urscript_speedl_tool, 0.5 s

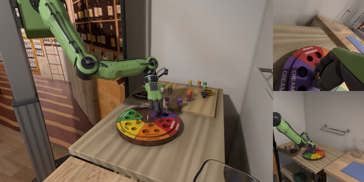R 87 395 692, 2 100 1, 10 1 -99, 5, tips 15 36 125, 24 56 126, 7 55 125, -10 43 56. Base. Camera 444, -1 38 92, 100 2 0

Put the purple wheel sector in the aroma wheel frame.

speedl(in_tool([0.004, -0.002, -0.043, -0.03, 0.02, -0.03]), a=5)
rq_move(183)
set_thumb([0.000, -0.025, 0.000])
set_index([0.001, 0.026, 0.000])
set_middle([0.000, 0.024, 0.001])
set_ring([0.000, -0.001, 0.008])
set_base([0.000, 0.000, 0.000])
